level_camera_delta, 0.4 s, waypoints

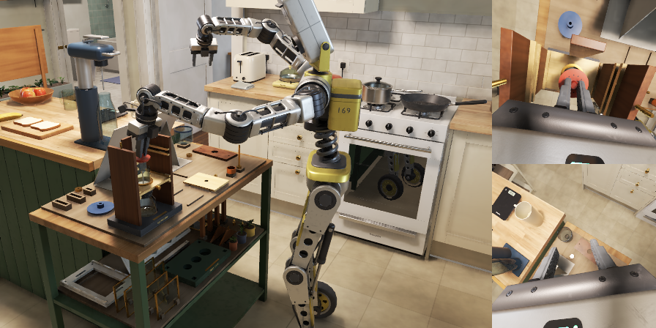R -189 354 1999, -14 82 55, 97 0 24, 60. L -340 544 1393, -22 97 13, 50 0 87, 13. Base. Camera 804, 0 38 92, 100 -1 0

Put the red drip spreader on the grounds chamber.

R500500500 L498511502500500501487 B500500500
